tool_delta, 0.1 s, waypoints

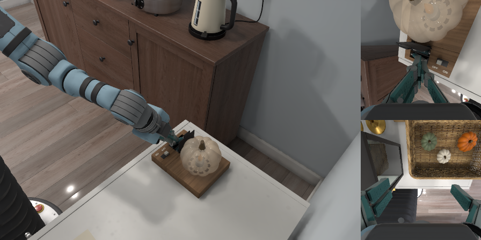R -401 423 -68, 0 100 0, -68 0 -74, 120. L 1 628 536, 38 85 37, -41 51 -75, 0. Camera 699, 4 72 69, 100 -5 0

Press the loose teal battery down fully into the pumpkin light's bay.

R499500500500500500501 L502504505502500523501
